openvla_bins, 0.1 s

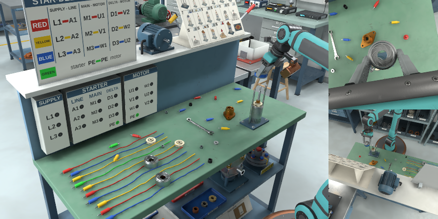R 468 -176 1499, -28 63 72, 77 -31 57, 57. Base. Camera 811, 2 -87 -48

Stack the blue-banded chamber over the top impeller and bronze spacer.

126 135 118 128 128 128 118 128 128 128
